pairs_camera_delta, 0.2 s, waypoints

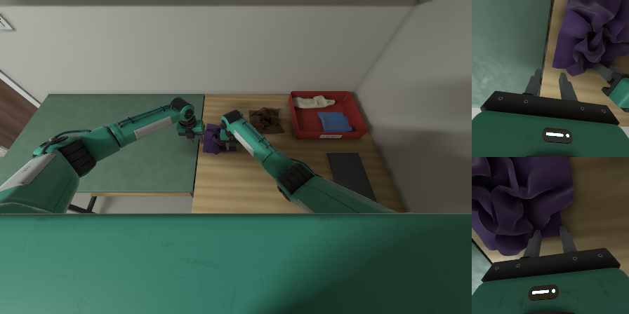R -17 -49 947, -2 50 87, 100 2 1, 37. L -185 -77 881, 9 50 86, 100 -4 -7, 36. Base. Head 0 60. Camera 814, 0 -50 -87

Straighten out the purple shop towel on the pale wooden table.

R: position x=-2 y=+3 z=+0 rotation rx=+0.1 ry=-0.1 rz=+0.1 | base forward=-1 left=+0 turn_left=+0.1 | head pan=+0.1 tilt=+0.0
